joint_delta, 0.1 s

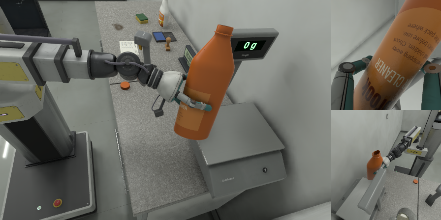R joints -76 45 45 -53 -22 -56, 304 719 263, 51 83 -22, -83 42 -36, 85, tips 0 -39 149, 45 35 146, -46 31 146. Torso joints 708. Camera 613 447 660, -58 28 -77, 30 95 12

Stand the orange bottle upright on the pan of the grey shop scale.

R511525525516509562485t500524492i493483500m511480498
